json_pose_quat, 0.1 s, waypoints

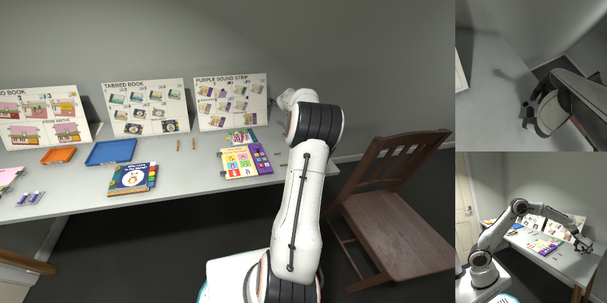R 712 -363 19, 0 0 -100, 38 -92 0, 6, tips 25 47 154, 25 87 157, 9 62 105, -14 57 94, -30 56 84. Base. Camera 22 140 639, 70 -13 -70, -19 -98 0
{"arm": {"position": [0.712, -0.363, 0.019], "rotation": [0.001, -0.981, -0.195, -0.001], "gripper": 0.006, "thumb": [0.025, 0.047, 0.154], "index": [0.025, 0.087, 0.157], "middle": [0.009, 0.062, 0.105], "ring": [-0.014, 0.057, 0.094], "little": [-0.030, 0.056, 0.084]}, "base": [0.000, 0.000, 0.000]}

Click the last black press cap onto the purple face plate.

{"arm": {"position": [0.717, -0.367, 0.014], "rotation": [0.002, -0.981, -0.194, 0.000]}}
